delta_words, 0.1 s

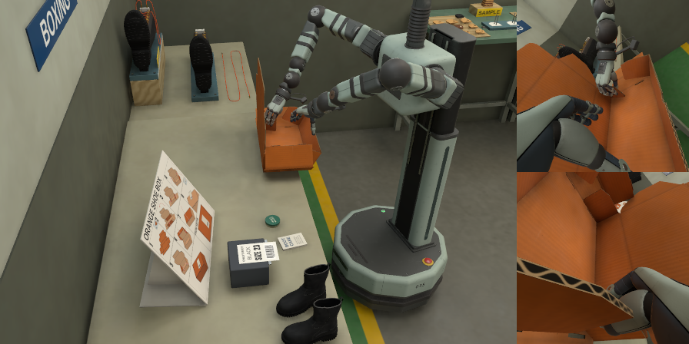R 37 1070 1835, -34 94 -5, -41 -20 -89, 0, tips 12 31 104, 18 40 105, 4 43 104, -10 45 101. L 160 959 1625, -8 98 16, 58 18 -80, 81, tips 13 10 103, 18 -89 104, 3 -89 105, -11 -90 102. Base. Camera 1890, -1 58 81, 100 1 0

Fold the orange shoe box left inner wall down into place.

R right 1 down 8 away 3 tipright 1t508525489i498482490m500493496r501497499 L right 8 up 14 near 25 tipaway 6 ccw 6 tipleft 2 close 1t500499501i500500500m500500500r500500500 B500500500
